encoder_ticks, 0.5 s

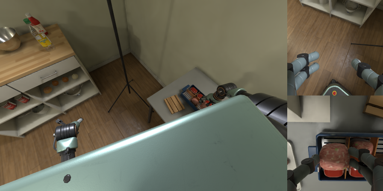R joints -36 61 87 -116 52 157, 251 -563 106, 2 0 -100, 94 33 2, 51, tips 0 -36 145, 12 32 147, -12 33 147. L joints -20 6 115 -13 -71 130, 400 326 169, 41 29 -87, 58 -82 0, 60, tips 0 39 145, 12 -37 147, -12 -38 147. Torso joints 935. Base. Camera 111 -24 877, 43 -16 -89, -35 -94 0
1644,2746,3032,723,2638,3831,51,0,-36,145,12,32,147,-12,33,147,1816,2117,3361,1898,1235,3528,60,0,39,145,12,-37,147,-12,-38,147,935,0,0,2048

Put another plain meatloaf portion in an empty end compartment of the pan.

1732,2655,2961,655,2701,3780,36,0,-32,145,12,28,146,-12,29,146,1816,2117,3361,1898,1236,3529,59,0,40,145,12,-37,146,-12,-37,146,935,0,0,2048
